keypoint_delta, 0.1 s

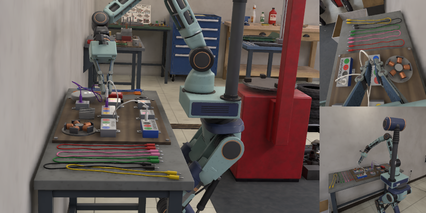R -174 378 1658, 17 78 -60, -96 0 -27, 11. Base. Camera 548, 1 25 97, 100 -5 0

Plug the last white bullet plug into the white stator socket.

R500546488493490485514490491 B500500500
